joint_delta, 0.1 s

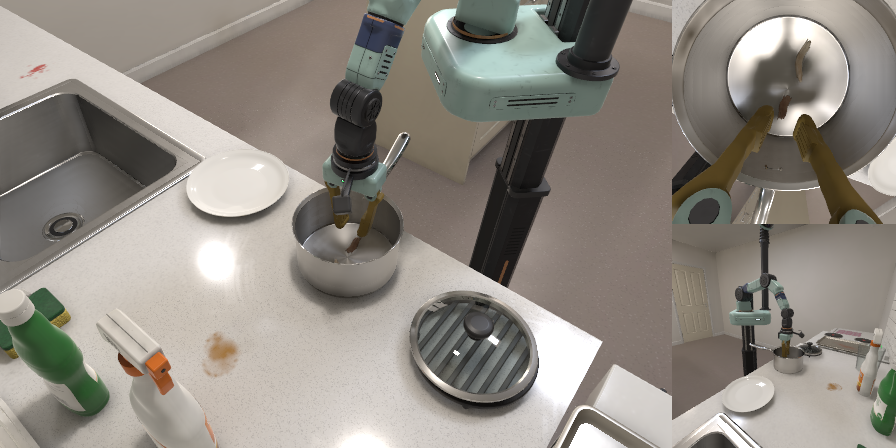R joints -44 63 86 0 31 -12, 302 234 76, 0 0 -100, 83 -55 0, 24. Torso joints 938. Camera 378 806 666, -6 -69 -72, -100 9 -1

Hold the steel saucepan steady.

R500588443500468506499
